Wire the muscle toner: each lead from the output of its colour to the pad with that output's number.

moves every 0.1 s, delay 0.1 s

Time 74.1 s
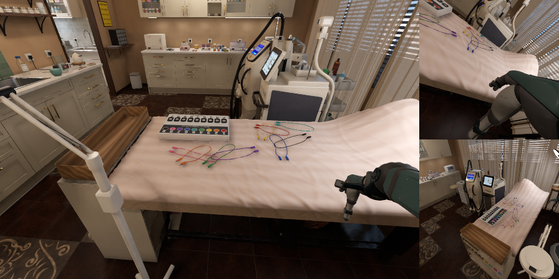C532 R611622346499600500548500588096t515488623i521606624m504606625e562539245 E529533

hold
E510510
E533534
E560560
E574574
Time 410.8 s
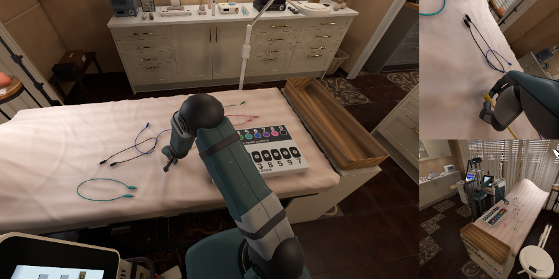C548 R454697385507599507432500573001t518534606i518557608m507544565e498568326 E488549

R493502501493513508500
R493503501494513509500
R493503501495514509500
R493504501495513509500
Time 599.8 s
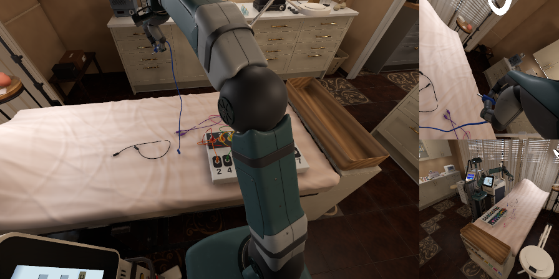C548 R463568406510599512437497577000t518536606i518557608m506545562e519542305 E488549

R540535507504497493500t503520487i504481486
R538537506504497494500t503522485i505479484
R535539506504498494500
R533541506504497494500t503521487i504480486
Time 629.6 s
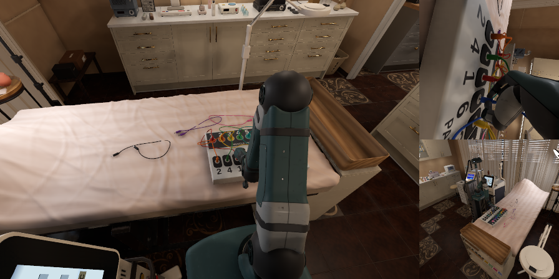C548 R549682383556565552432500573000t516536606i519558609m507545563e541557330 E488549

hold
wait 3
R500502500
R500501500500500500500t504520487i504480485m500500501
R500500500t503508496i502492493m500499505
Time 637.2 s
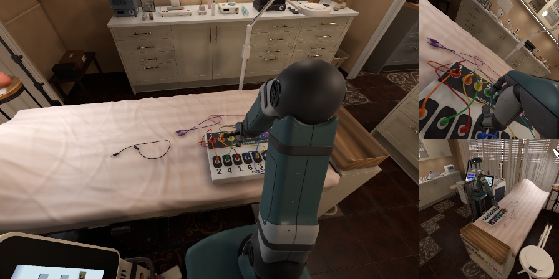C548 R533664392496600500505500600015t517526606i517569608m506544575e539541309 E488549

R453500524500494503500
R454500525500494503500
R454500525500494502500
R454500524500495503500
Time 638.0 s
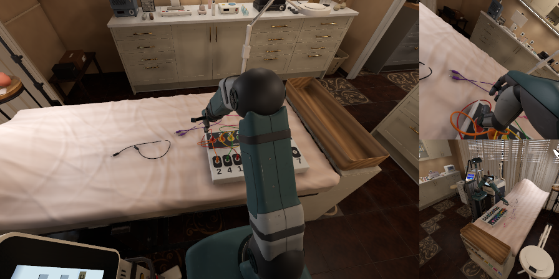C548 R494664414489599498488500599015t517526606i517569608m506544575e525552322 E488549

R455500524500497503500
R456502524500497502500
R460512522500497502500
R465524519500498502500
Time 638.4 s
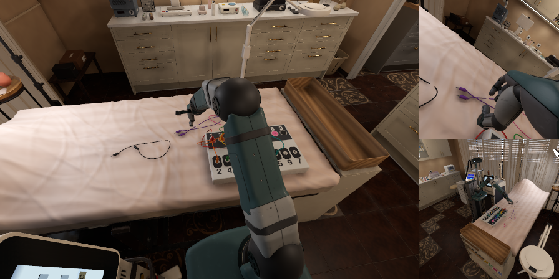C548 R475665425486599497484501599015t517526606i517569608m506544575e517561330 E488549

R475536513
R486544507501500502500
R493544504
R495539503
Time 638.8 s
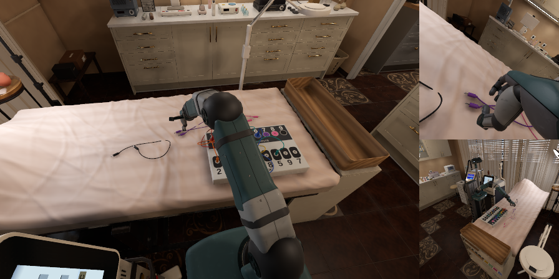C548 R466681430484599496483501598015t517526606i517569608m506544575e510575338 E488549

R496530502
R497521501
R499511501
hold
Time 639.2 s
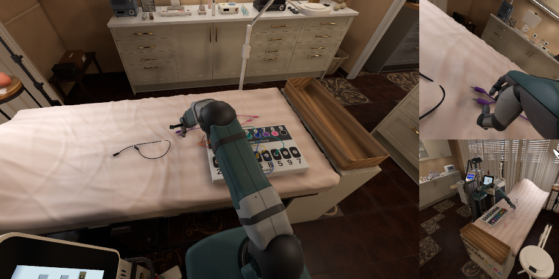C548 R464693430483599497482500598015t517526606i517569608m506544575e508585342 E488549

hold
hold
R500506503
R499512506500501501500
R499514506
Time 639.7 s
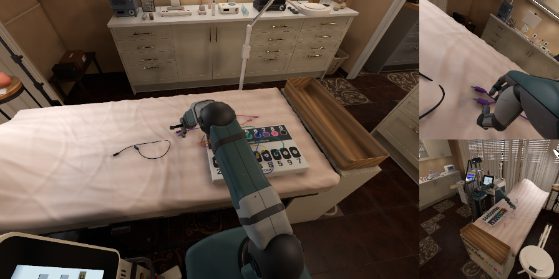C548 R464694431483599497482500598015t517526606i517569608m506544575e508586343 E488549

R500513503
R500510502
R500508500
R500504500
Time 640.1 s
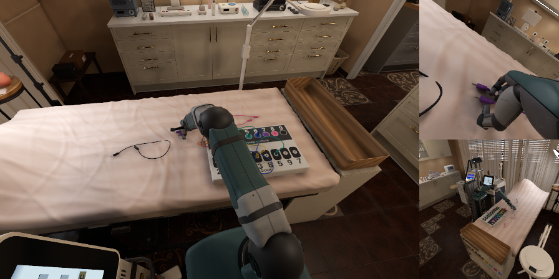C548 R464700433483598497483500599015t517526606i517569608m506544575e507592344 E488549

hold
hold
R500502500t500504500i500495500
hold
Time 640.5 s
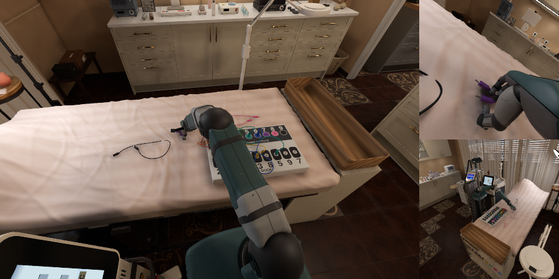C548 R463700433483598497483500599015t517526606i517569608m506544575e507592344 E488549

Rt500504500i500495500
Ri500495500
Rt500502500i501495500
Rt500498500i501494500
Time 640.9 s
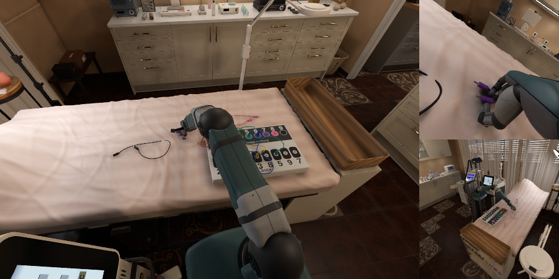C548 R463701433483598497483500599009t517530607i517565608m506543575e507593344 E488549

Rt500496500i501494500
Ri501494500
Ri501494499
Ri501494499
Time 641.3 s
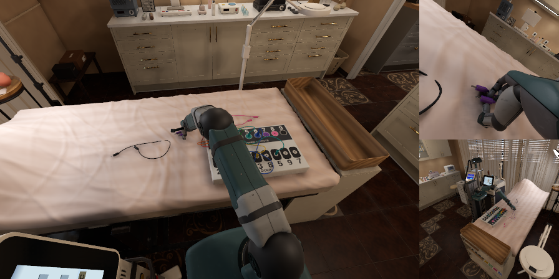C548 R463700433482598498484500599009t517527606i518560609m506543575e507593344 E488549

Ri500494499
Ri500495500
Ri500495499
Ri500499499
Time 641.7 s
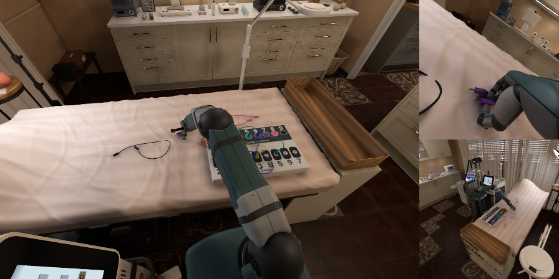C548 R463701433482598498484500599007t517527607i519554609m506543575e507593344 E488549

Rt500504499i501496498m500500499
Rt500508497i501494496m500500497
Rt501510497i502491495
Rt501508497i502491495m500500497
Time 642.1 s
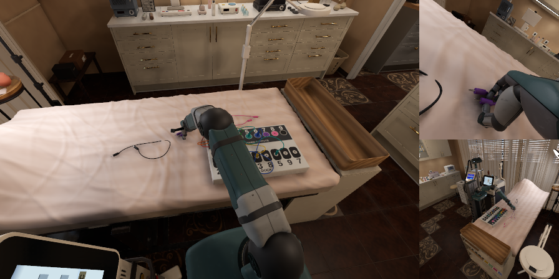C548 R463701433483598497484500599004t517529606i519553608m507543574e507593344 E488549

Rt501507497i502490495m500500497
R500501500t500507496m500500497
Ri500489494m500500497
Rt500507496m500500497
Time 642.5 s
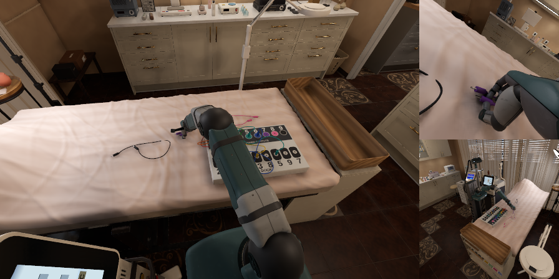C548 R463701433483598497483500599001t519533607i519554608m507544570e507592344 E488549

hold
Rt500508495i502488493m500500497
hold
Rm500500497
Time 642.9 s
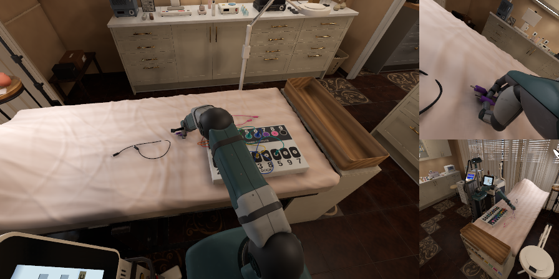C548 R464700433483598497484500599001t519533607i520554608m507544566e507592345 E488549

hold
R500499500t500511494i503485492m500501499
R500492500t501518489i505479486
R500482500t502522485i506476481
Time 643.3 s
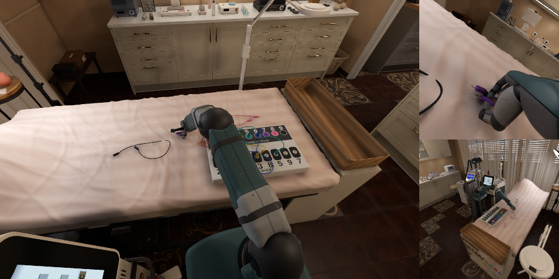C548 R463700433483598497483500599001t519533607i519554609m507544564e507592344 E488549

R500470500500499499500t502523484i506476480
R500462500500497498500m500501499
R499454501500496497500
R497450501500496497500
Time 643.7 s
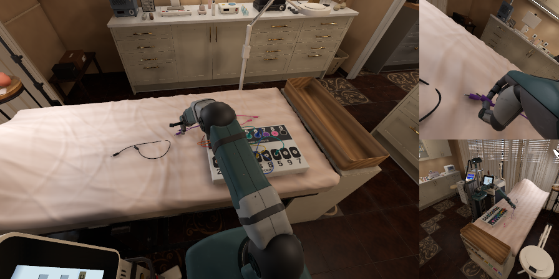C548 R464689433484599497482500598000t520533607i519553609m507545563e508584342 E488549

R494448502501495497500
R492448502501494497500
R491449502500494497500
R490448503500494497500
